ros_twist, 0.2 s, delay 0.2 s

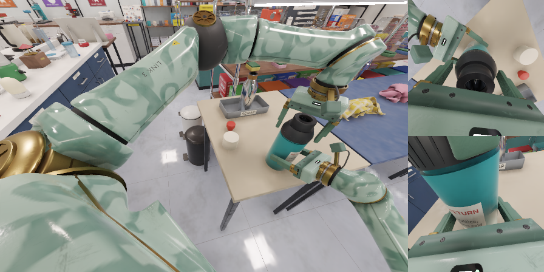R 591 48 65, 25 91 -32, 96 -26 0, 85. L 591 48 176, -1 -1 -100, -9 100 -1, 99. Base. Camera 172 54 467, 51 47 -72, 68 -74 0

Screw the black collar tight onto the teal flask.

right_twist: {linear: {x: 0.000, y: 0.000, z: 0.000}, angular: {x: 0.00, y: 0.00, z: 0.00}}
right_gripper: {position: 0.075}
left_twist: {linear: {x: 0.000, y: 0.002, z: 0.001}, angular: {x: 0.03, y: 0.04, z: 1.89}}
left_gripper: {position: 0.099}
cmd_vel: {linear: {x: 0.000, y: 0.000}, angular: {z: 0.00}}
